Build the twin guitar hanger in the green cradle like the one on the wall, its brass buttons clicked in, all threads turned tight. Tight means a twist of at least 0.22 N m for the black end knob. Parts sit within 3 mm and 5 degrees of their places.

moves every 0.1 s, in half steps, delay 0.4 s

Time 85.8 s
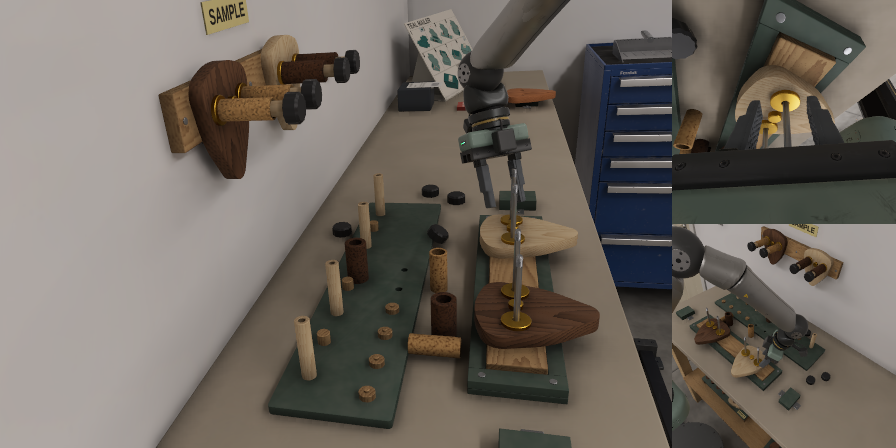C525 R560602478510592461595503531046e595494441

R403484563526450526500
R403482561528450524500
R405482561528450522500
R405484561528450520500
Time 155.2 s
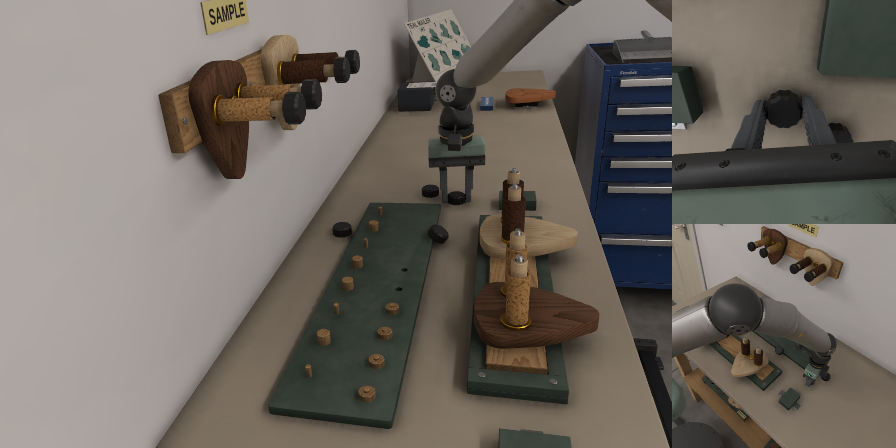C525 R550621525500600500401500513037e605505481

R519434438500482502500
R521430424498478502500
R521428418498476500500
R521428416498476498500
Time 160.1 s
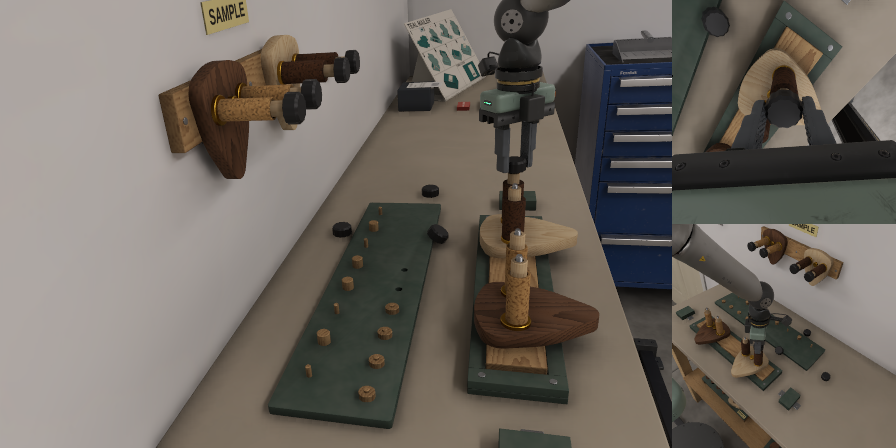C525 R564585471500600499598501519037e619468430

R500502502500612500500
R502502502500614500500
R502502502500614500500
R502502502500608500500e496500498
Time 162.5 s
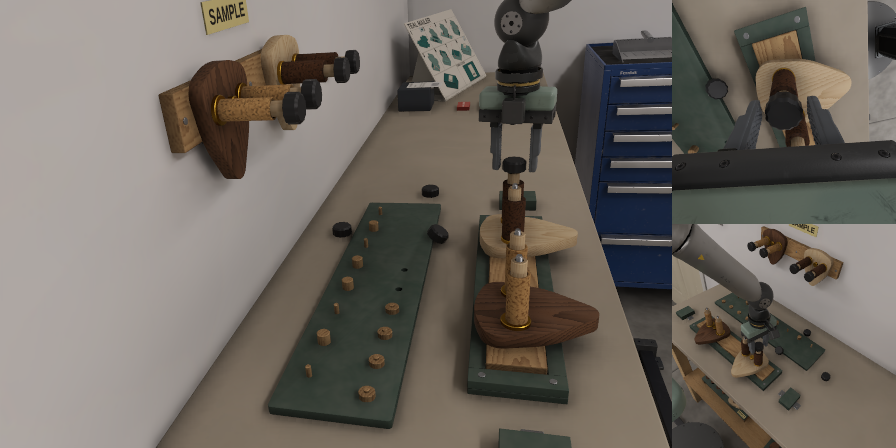C525 R564586472500600500597500477047e618467430

R500500500500392500500
R500500500500392498500
R500500500500390498500
R500500500498390500500
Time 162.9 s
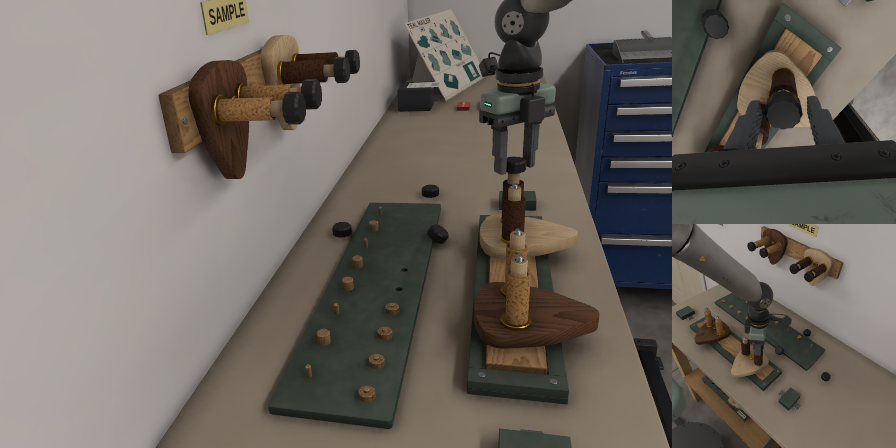C525 R564586472500600500582500558047e620467432

R500500500500390500500
R500500500500390500500
R500500500500390500500
R500500502500390502500
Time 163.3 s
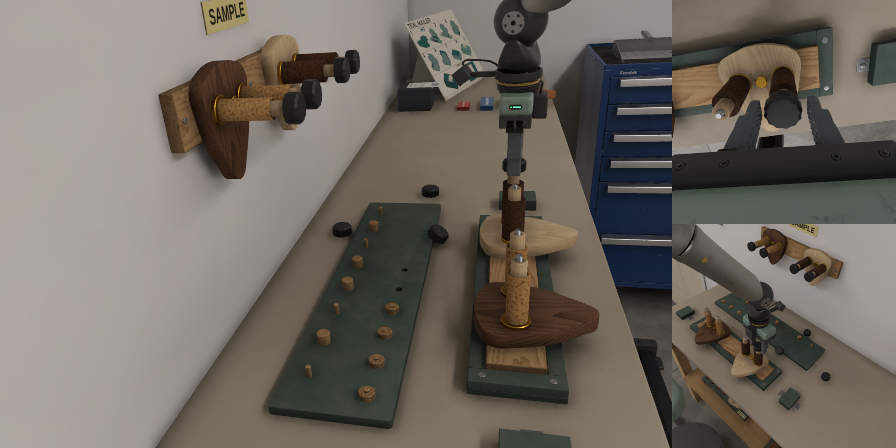C525 R564586471500600500511500599047e621468434

R500500500500390500500e514504516
R500500498500390500500
R500500500500390500500
R500500500500390500500
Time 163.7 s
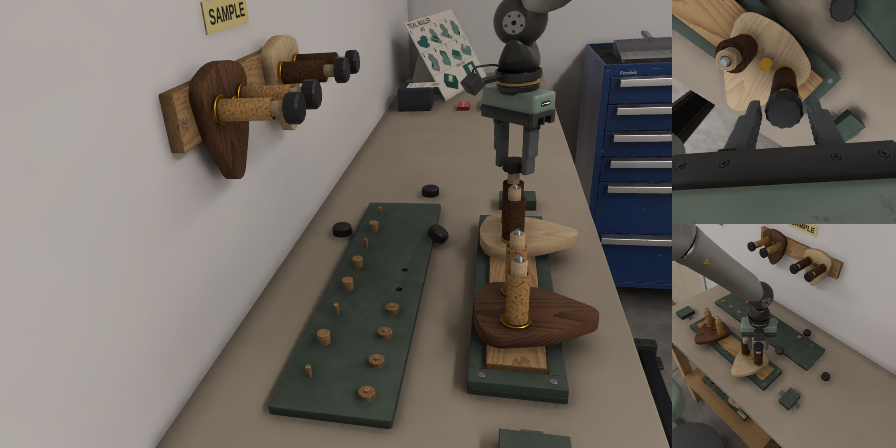C525 R564586472500600500433500574047e623468436

R500500500498392500500
R500500500500394500500
R500500500500412500500
R500500500500440500484
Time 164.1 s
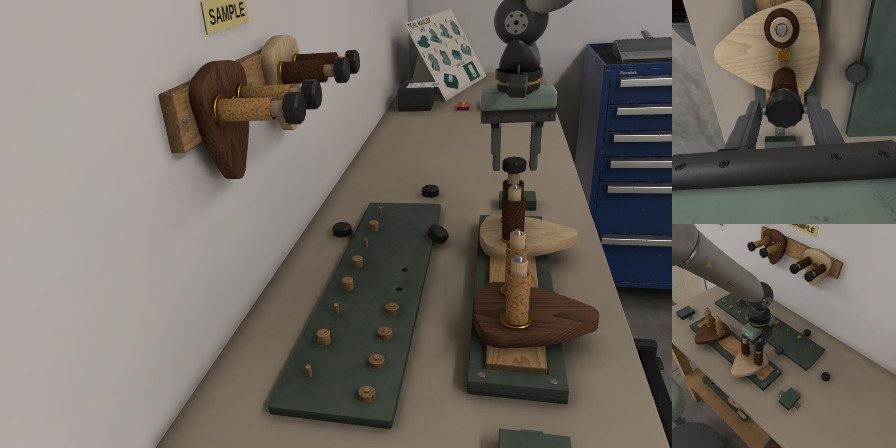C525 R564586471500600500400500499047e626469440

R500500502500486500500
R500500500500532500500
R502500500500574500500
R502500500500600500500
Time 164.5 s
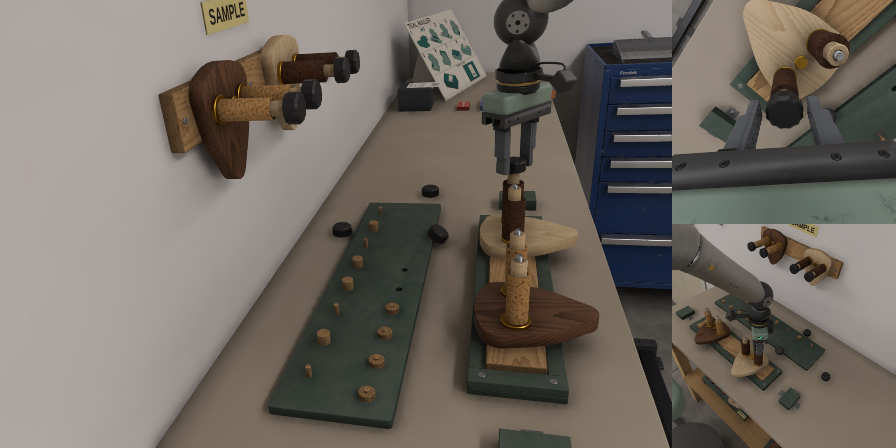C525 R564586471501600500425500434047e628469443

R502502500500610500492
R500502500500610500500
R500502500500610500500
R500502500500612500500
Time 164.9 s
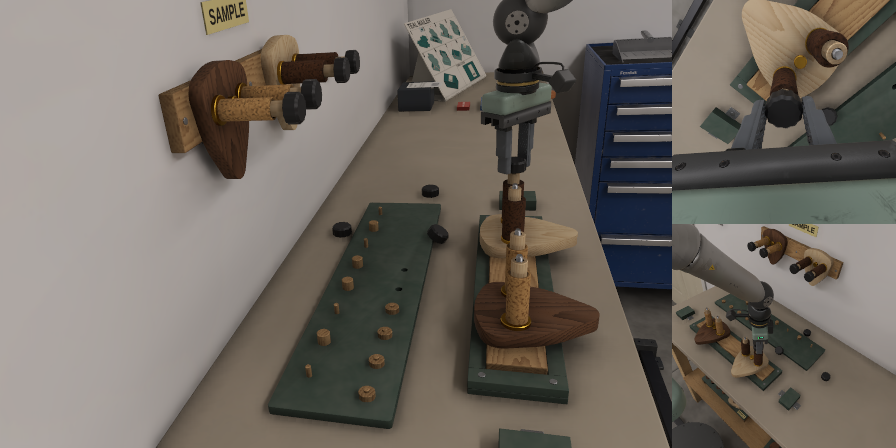C525 R564586471500600500408500462037e626469440

R500502500500612500500
R500502500500610500500
R500502500500610500500
R500502500500610500500
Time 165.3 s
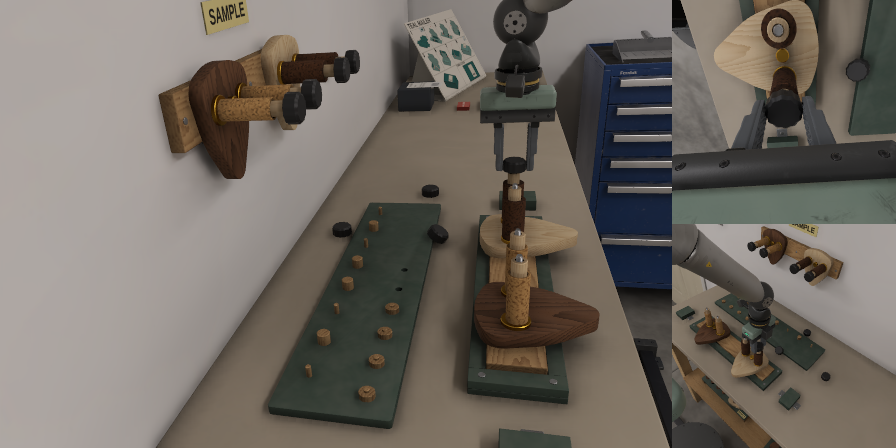C525 R564586471500600500410500544037e623468437

R500502500500610500500e496500496
R500502502500610498500
R500502502500610498500
R500502502502610500500
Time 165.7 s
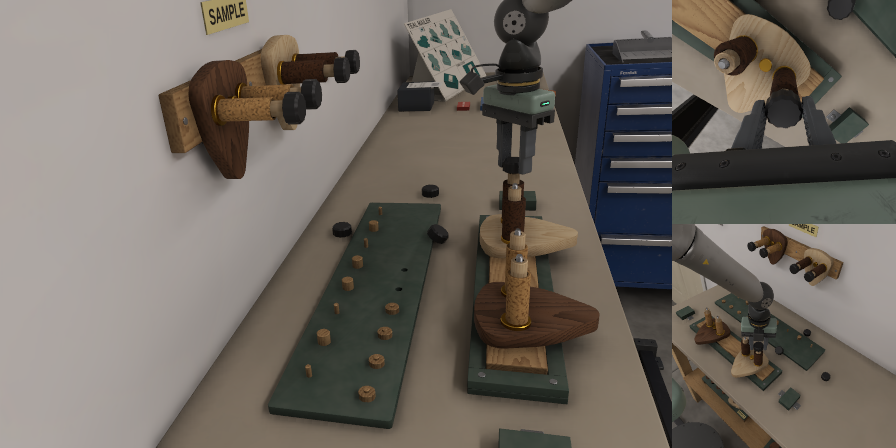C525 R564586471500600500474500596037e621468434

R500502502502610500500
R500502502500610498500
R500502502500612498500
R500502502500610498500
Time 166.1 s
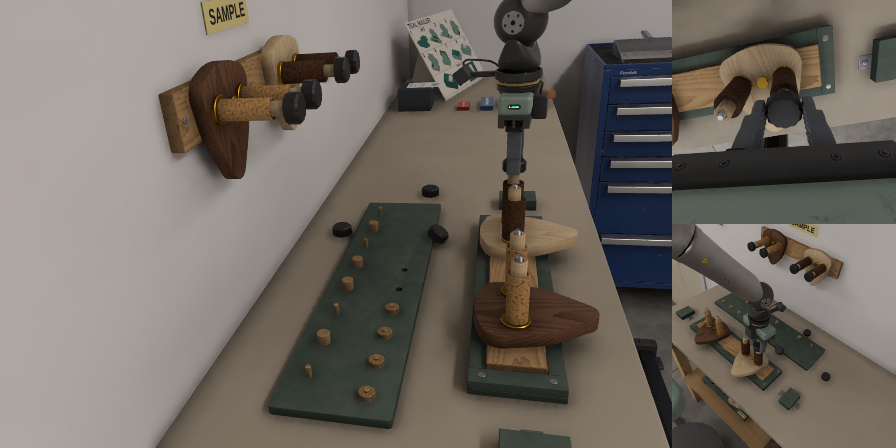C525 R564586471500600499555500584037e620468432

R500502502502610498500
R500502502502610498500
R502502502500610498500
R502502502500610500500
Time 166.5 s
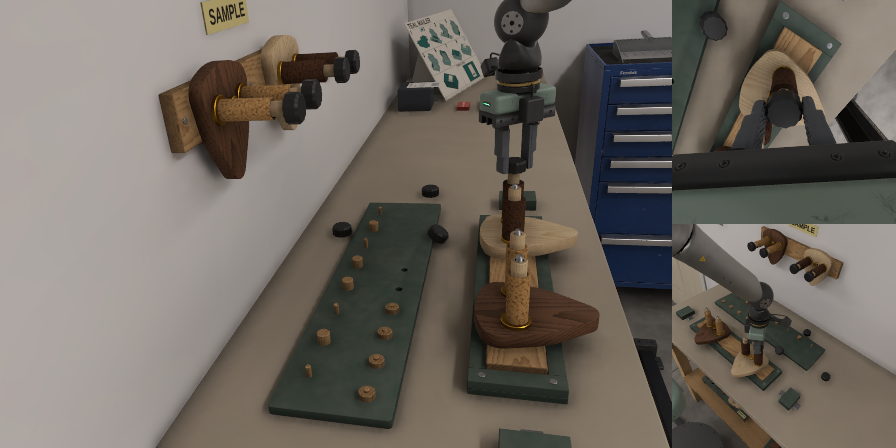C525 R564586471500600499599500515037e618468430

R502502502500612500500
R502502502500612498500
R502502502500610498500e496500498
R502502502500606500500
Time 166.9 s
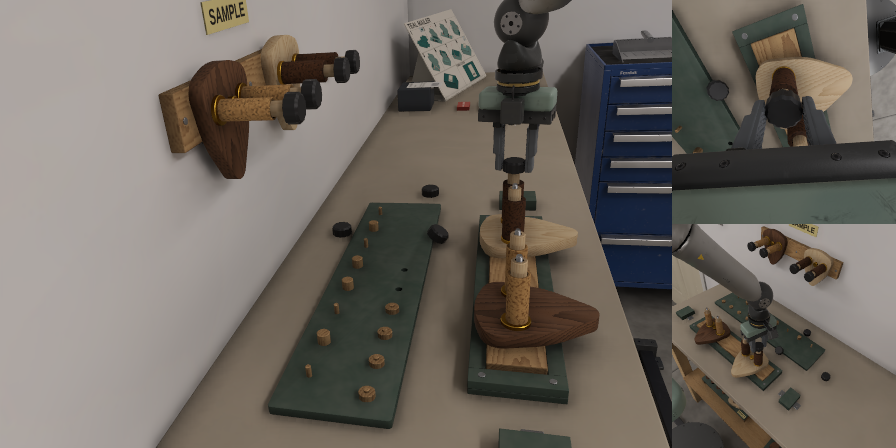C525 R564586471500600500577500436037e617468428

R502502502500588500500
R502502502500566500500
R502502500500536500500
hold
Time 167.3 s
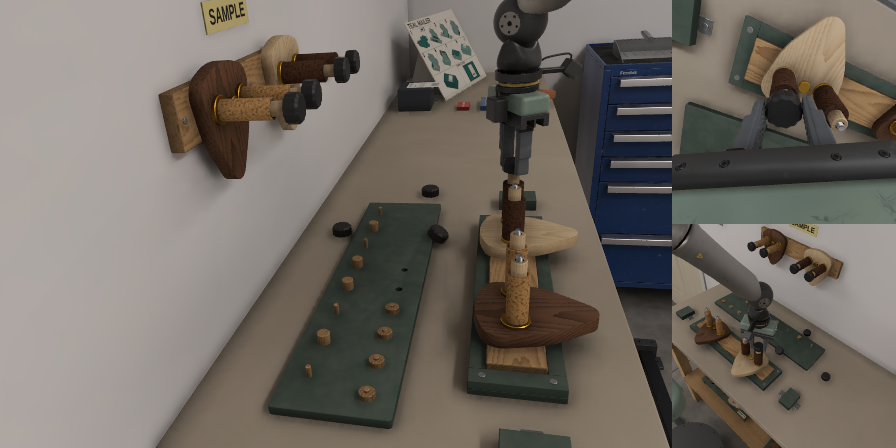C525 R564586471500600500513500401037e616468427

hold
R502500500500478500510
R502502500500454500500
R502502500500424500500
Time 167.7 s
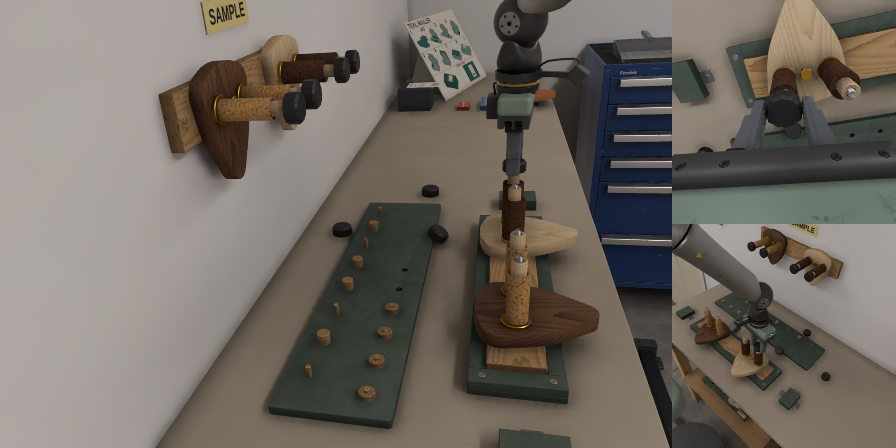C525 R564586471500600500463500407037e615468426

R500500500500400500500
R500498502500390500500
R500500500500390500500
R500500500500390500500
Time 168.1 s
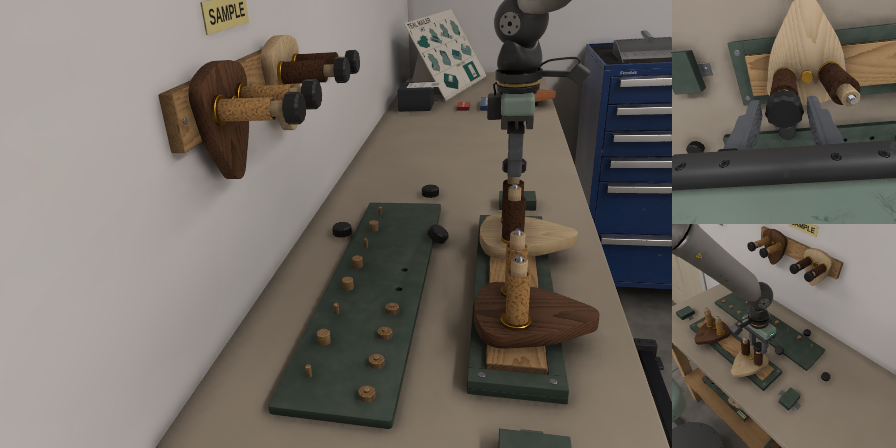C525 R564586471500600500486500401047e616468427

R500500500500388500500
R500500500500388500500
R498500500500390500500
R500500500500390500500
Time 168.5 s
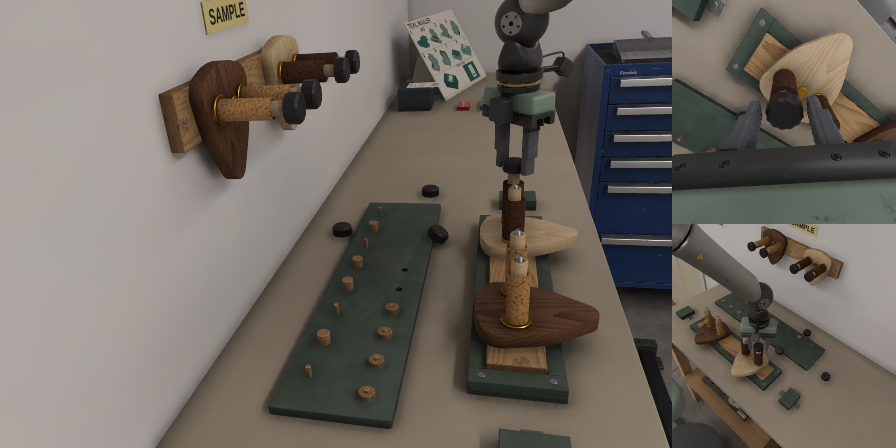C525 R564586471500600500564500423047e617468429

R500500500500390498500
R500500500500390498500e508500516
R500500500498390500500
R502500500498390500500
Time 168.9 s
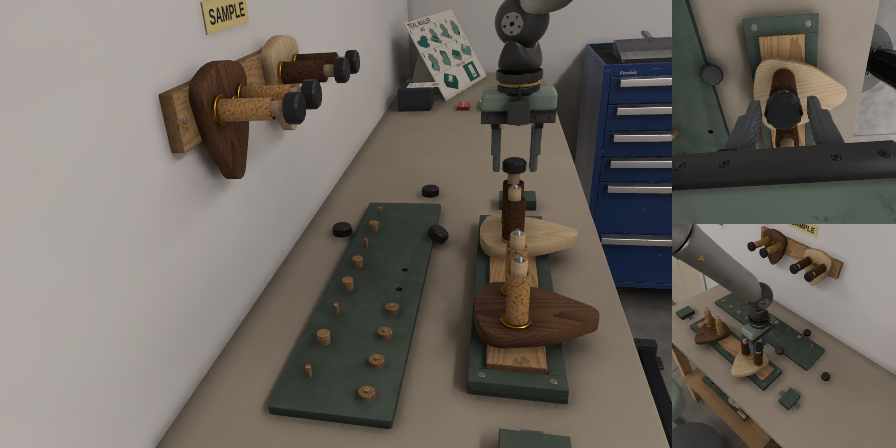C525 R564586471500600500600500498047e618468430

R500500498500388500500
R500500500500390500500
R500500500500390500500
R500500500500388500500
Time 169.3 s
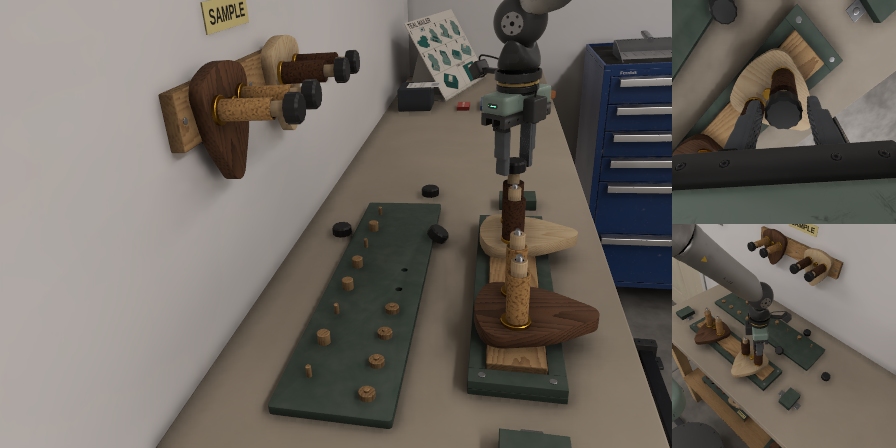C525 R564586472500600500568500573047e620468433

R500500500500390500500
R500500500500390500500
R500500500500390500500
R500500500500390500500
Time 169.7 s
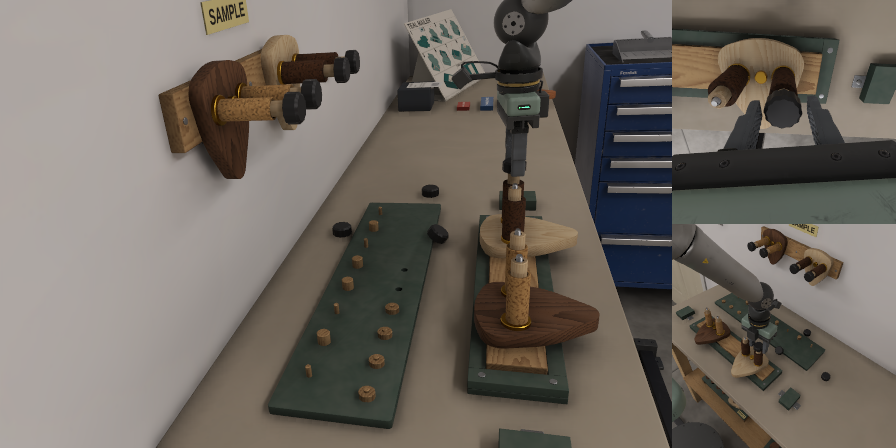C525 R564586471500600500490500599047e622468435

R500500502500388500500e514504518
R500500500498388500500
R500500500498390500500
R500500500500390502500
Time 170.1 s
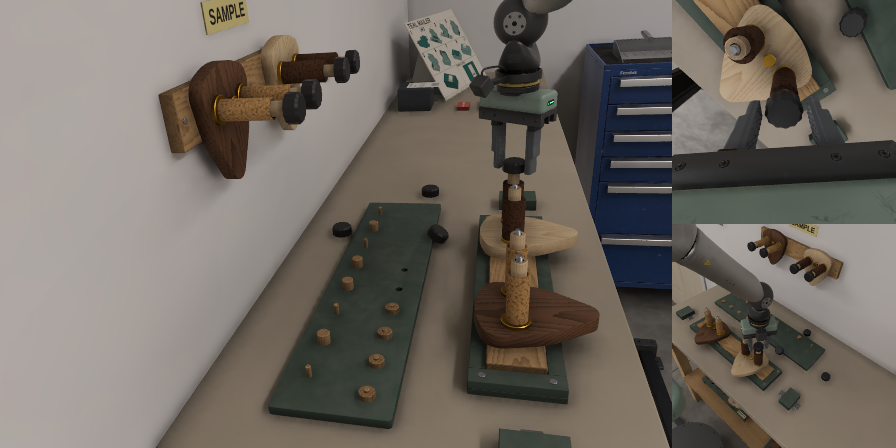C525 R564586471500600500425500567047e623468437

R500500500500394502500
R500500500500412500500
R500502500500438500484
R500502500500486500500
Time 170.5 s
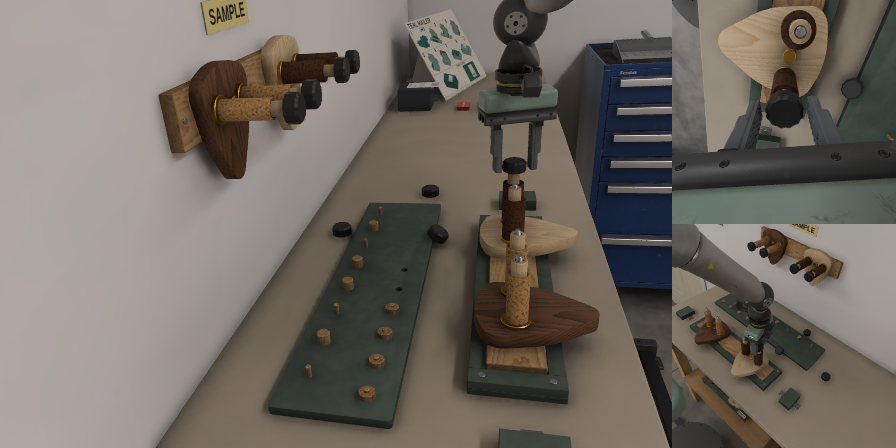C525 R564586471501600500403500477047e626469441

R502500500500534500500
R502500500500574500500
R502500500500600500491
R500500500500610500500
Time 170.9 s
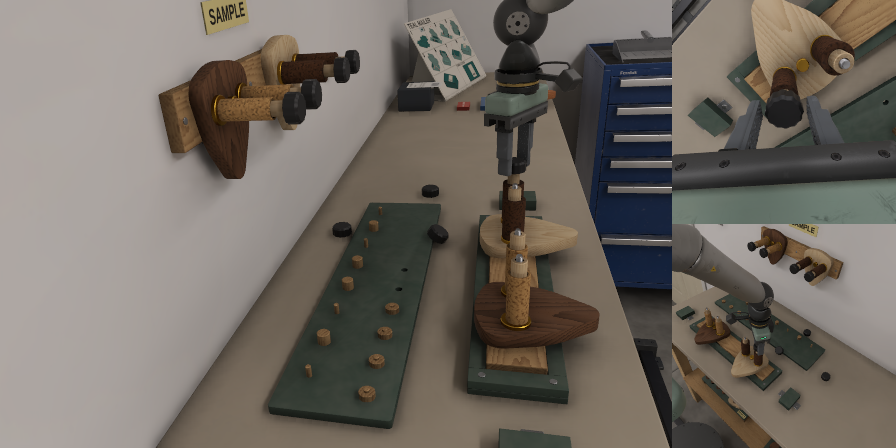C525 R564586471500600500431500428037e628469443

R500500500500612500500
R500500500500612500500
R500500500500610500500
R500500500500610500500
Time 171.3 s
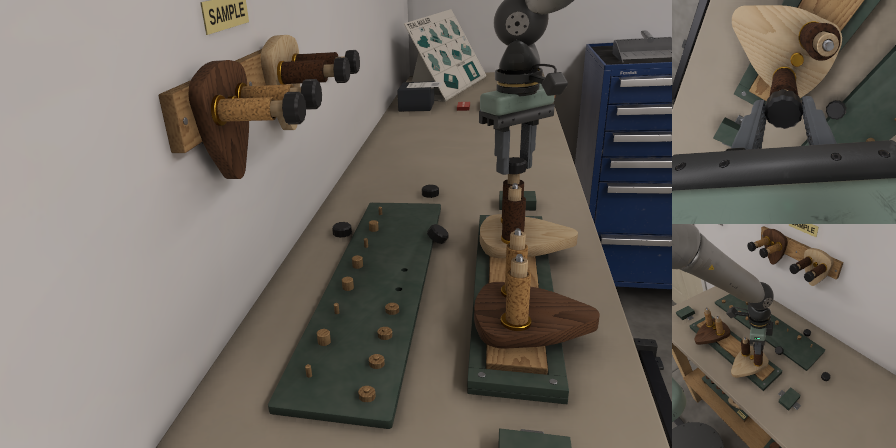C525 R564586471500600500402500480037e625469440

R500500500500612500500
R500500500500610500500
R500500500500610500500
R500500500500612500500
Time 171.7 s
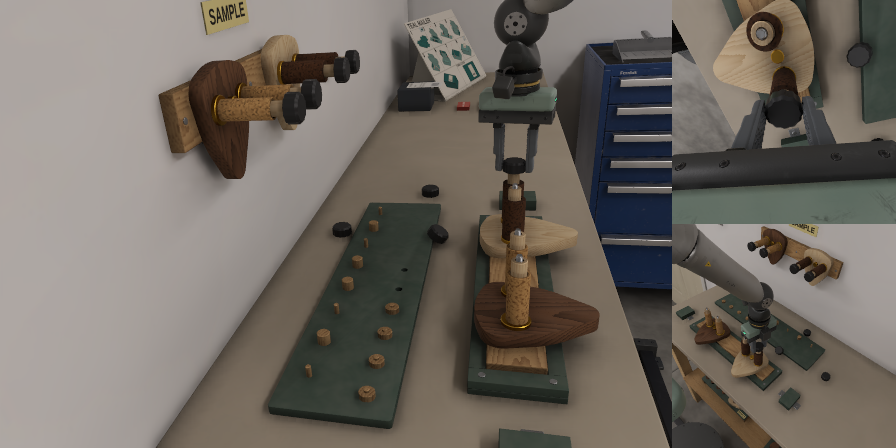C525 R564586471500600500420500561037e623468436

R500500502500612500500
R500500502500610500500e496500498
R500500502500610500500
R500500502500610500500
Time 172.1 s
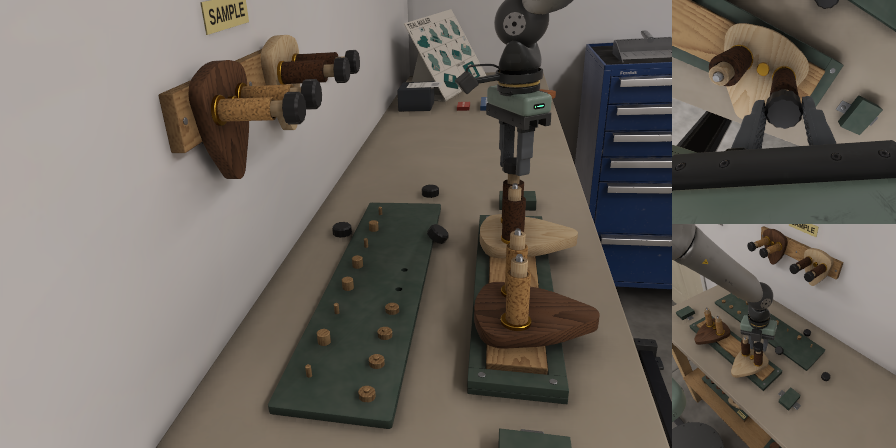C525 R564586471500600500493500600037e621468434

R500500502500610500500
R500500502500612500500
R500500502500612500500
R500500502500610500500
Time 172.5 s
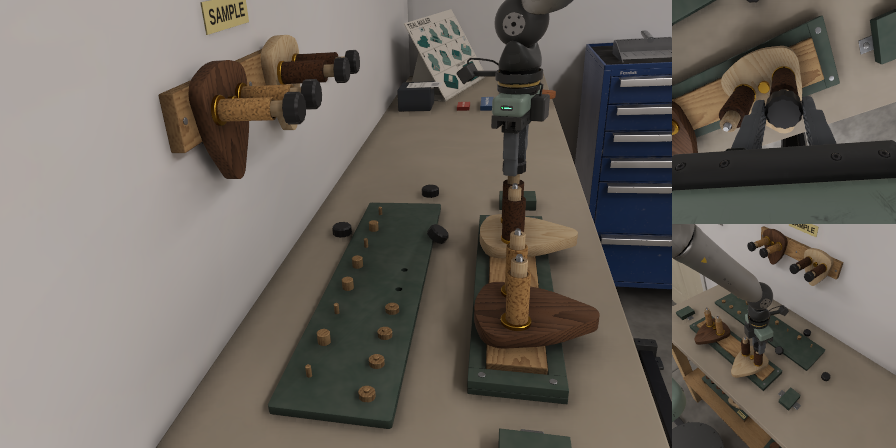C525 R564586471500600500570500571037e620468432

R500500502500610500500
R500500502500612500500
R502500502500610500500
R502500502500610500500
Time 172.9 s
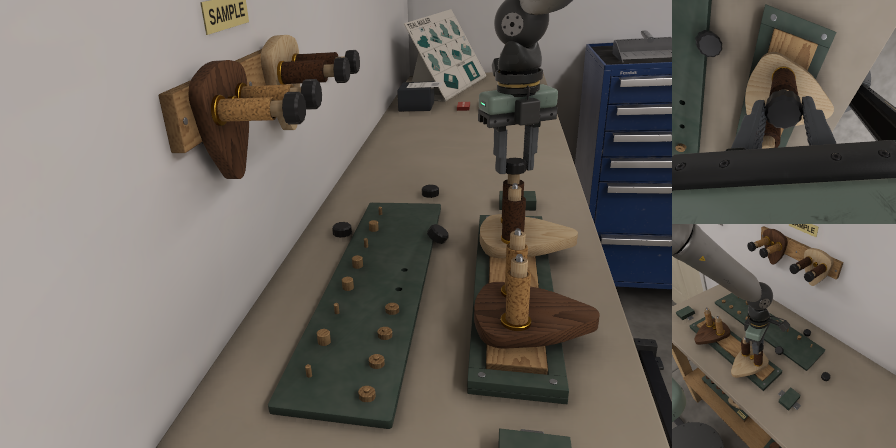C525 R564586471500600500600500505037e618467430

R502500502500610500500
R502500502500612500500
R502500502500608500500
R502500502500588500500
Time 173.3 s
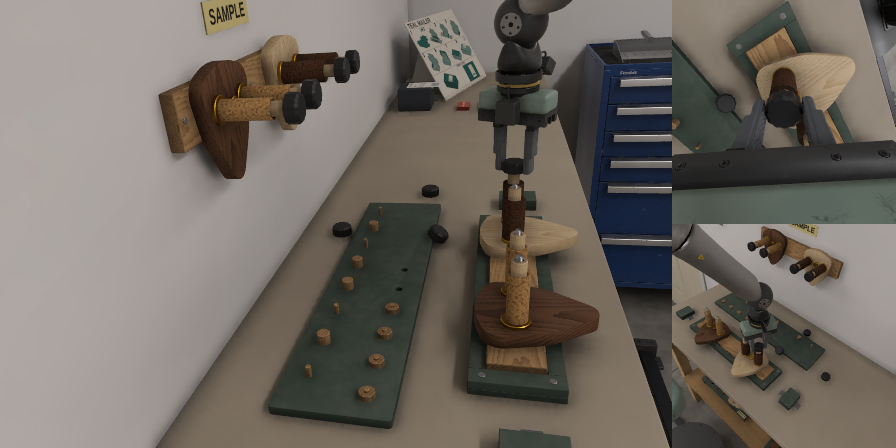C525 R564586471500600500562500421037e616468428

R502500502500566500500e500500502
R502500502500536500500
hold
hold
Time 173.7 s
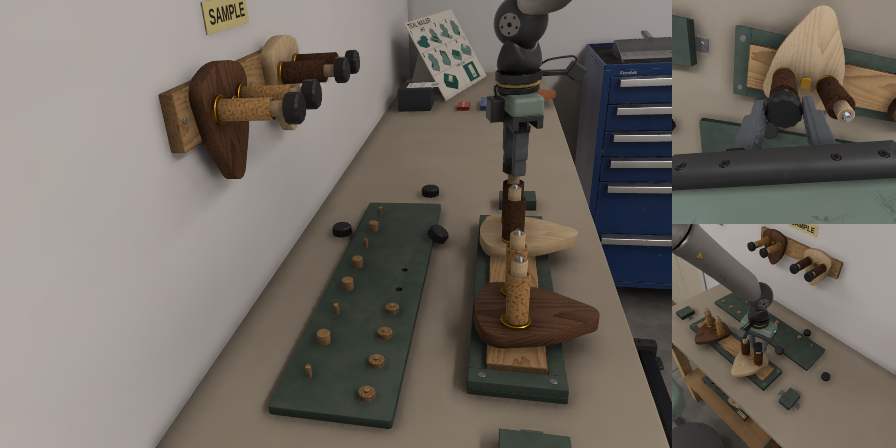C525 R564586471500600500493500400037e615468426

R502500500500478500510
R502500500500452500500
R500500500498424500500
R500500500500400500500
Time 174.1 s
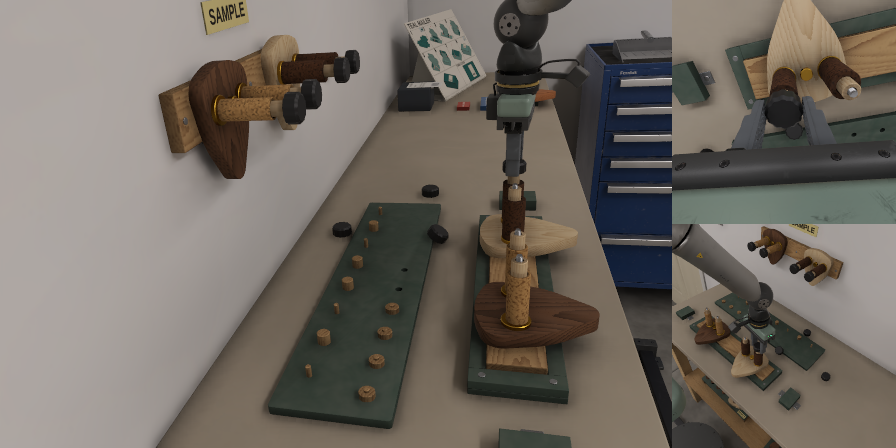C525 R564586471500600500463500407037e615468426

R500502500500390500500
R500500500500388500500
R500500500500388500500
R500500500500390500500
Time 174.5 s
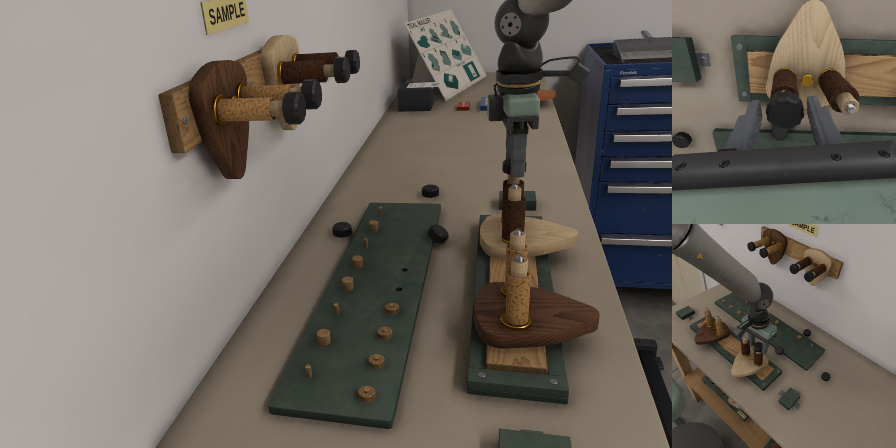C525 R564586472500600500506500400047e616467428

R500500500500390500500
R500500500500388500500
R500500500500388500500
R500500500500390500500
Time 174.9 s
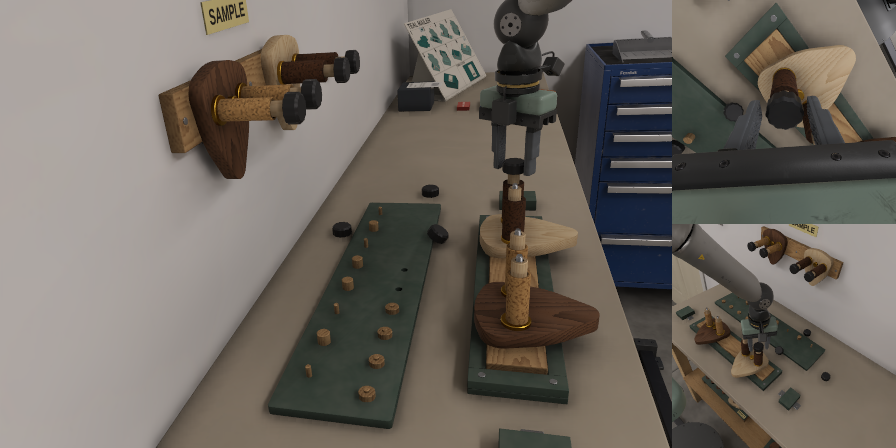C525 R564586471500600500579500439047e617467429

R500500500500390500500
R500500500500390500500
R500500500500388500500
R500500500500388500500e510502516
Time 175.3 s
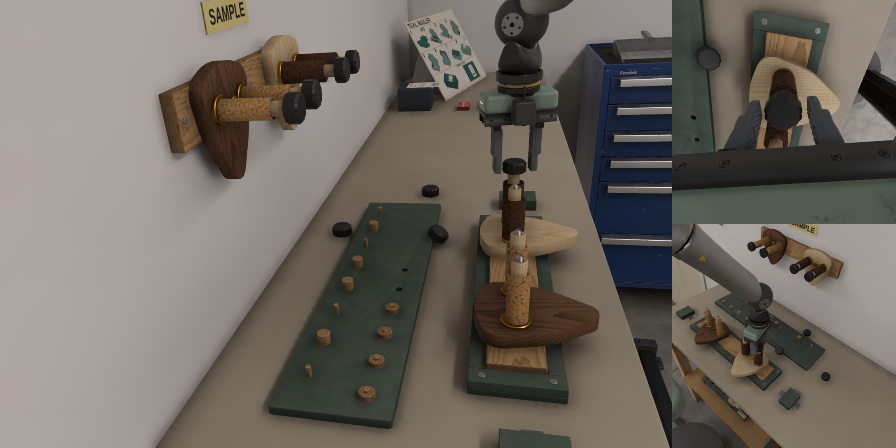C525 R564586471500600500598500520047e618467431

R500500500500390500500
R500500500500390500500
R500500498500388500500
R500500500500388500500
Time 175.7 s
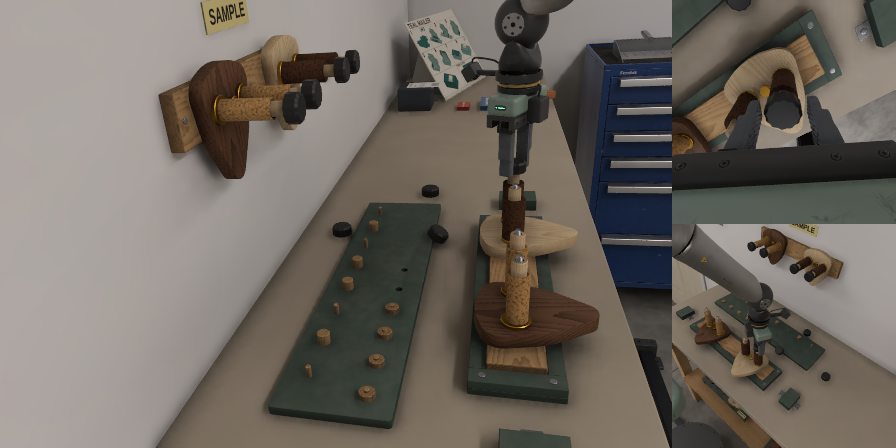C525 R564586471500600500550500587047e620468433

R500500500500390500500
R500500500500390500500
R500500500500388500500
R500500500500388500500
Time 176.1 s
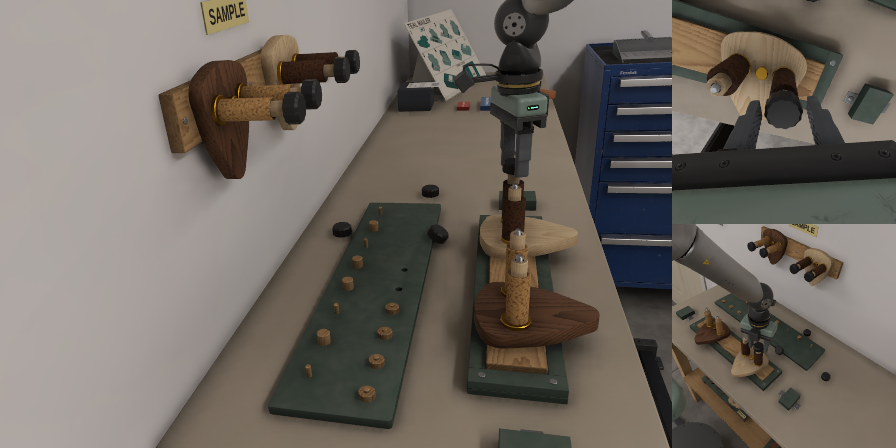C525 R564586471500600500467500594047e622468436

R500500500500390500500
R500500500500390500500e516506520
R500500500500388500500
R500500502500392502500
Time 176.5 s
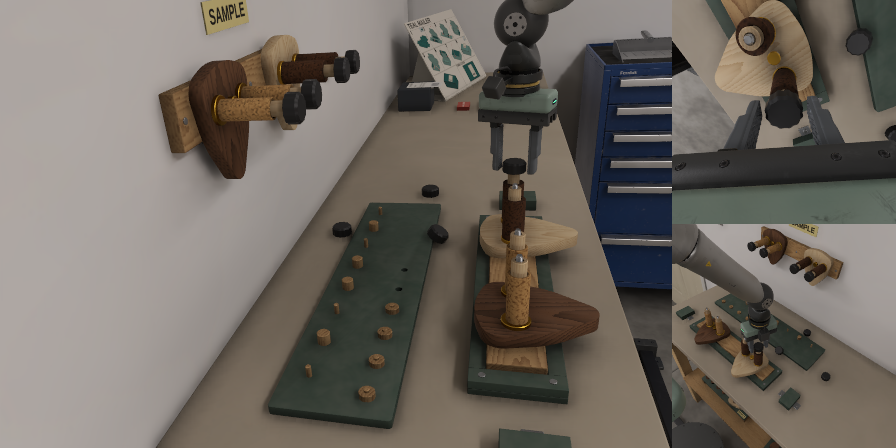C525 R564586471500600500407500537047e624468439

R500500500500412502500
R500500500500440500484
R500500498500486500500
R500500500500532500500
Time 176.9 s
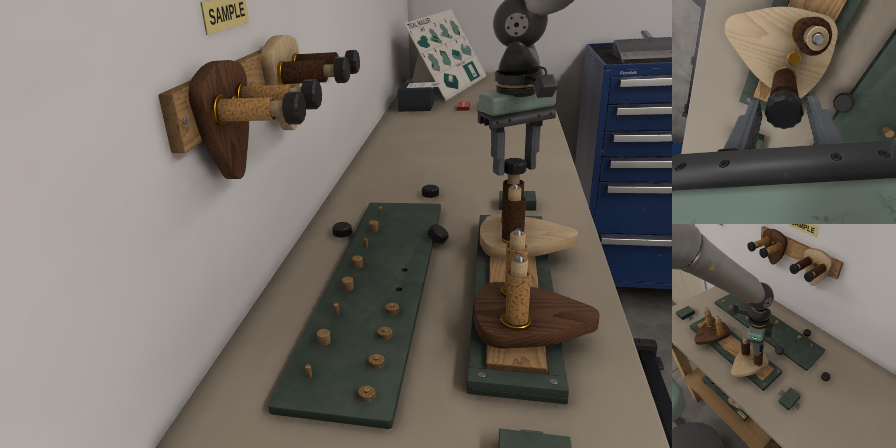C525 R564586472500600500411500455047e627469443

R502500500500574500500
R502500500500600500500
R500500500500610500490
R500500500500612500500
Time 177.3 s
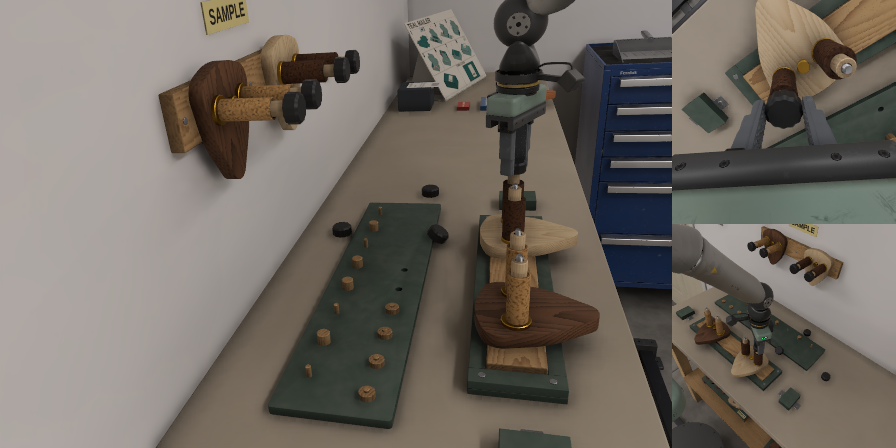C525 R564586471500600500430500428037e628470444

R500500500500612500500
R500500500500610500500
R500500500500610500500
R500500500500612500500
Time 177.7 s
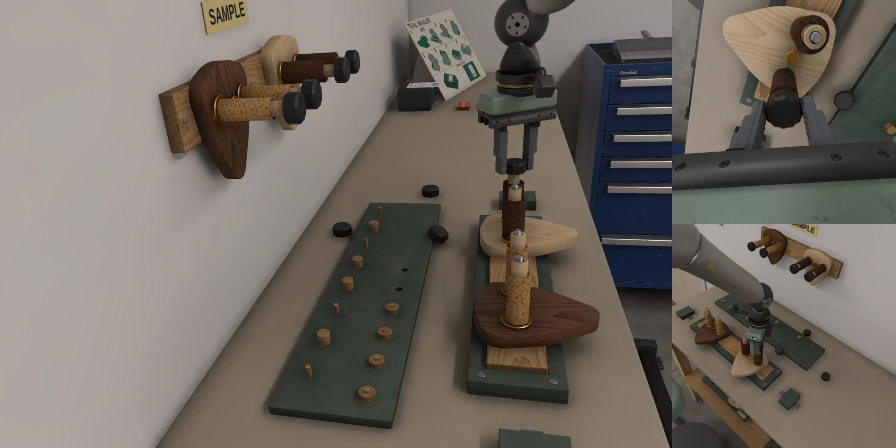C525 R564586471500600500400500499037e625469439

R500500500500612500500
R500500500500612500500
R500500502500610500500
R500500502500610500500
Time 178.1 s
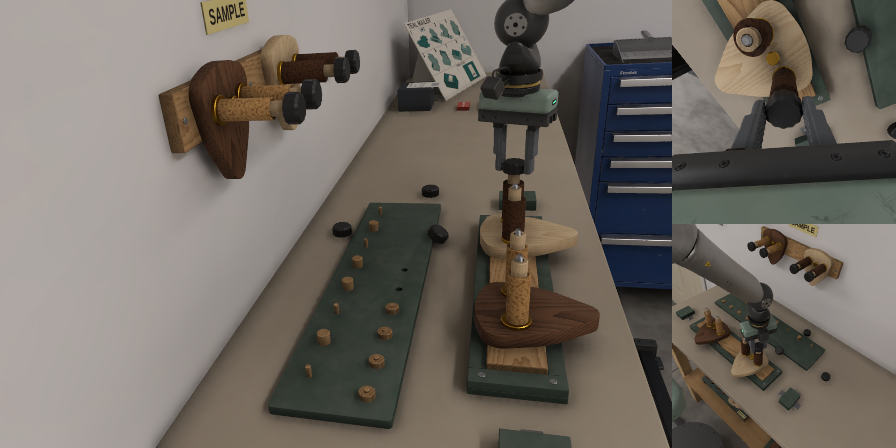C525 R564586471500600500434500575037e622468436

R500500502500612500500
R500500502500612500500
R500500502500610500500
R500500502500612500500e496500498
